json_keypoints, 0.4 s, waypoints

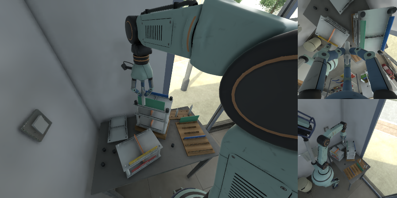R 426 89 458, 0 -1 -100, 26 -96 1, 12, tips 0 -15 147, 12 7 147, -12 7 146. Base. Camera 52 183 747, 72 -24 -65, -31 -95 0
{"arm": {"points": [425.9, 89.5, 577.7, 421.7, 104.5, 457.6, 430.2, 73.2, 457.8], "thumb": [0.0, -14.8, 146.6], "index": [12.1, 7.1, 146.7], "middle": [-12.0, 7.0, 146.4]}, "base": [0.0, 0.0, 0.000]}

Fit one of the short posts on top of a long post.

{"arm": {"points": [378.3, 216.0, 522.0, 375.4, 226.0, 402.0, 380.6, 206.7, 402.0], "thumb": [0.0, -3.8, 141.2], "index": [-2.1, -1.5, 138.4], "middle": [1.0, -0.9, 138.4]}}
